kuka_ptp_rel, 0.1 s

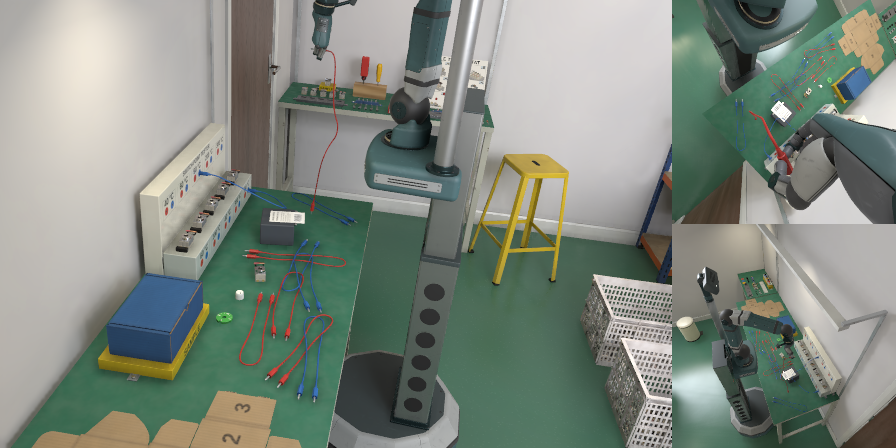R joints 28 -11 113 67 -129, 377 -207 1384, 24 -65 -72, -6 73 -68, 0, tips 20 36 106, 19 57 107, 7 45 63. Torso joints 830. Base. Camera -49 1718 1824, 15 -87 -47, -97 -21 8

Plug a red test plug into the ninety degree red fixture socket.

; hold
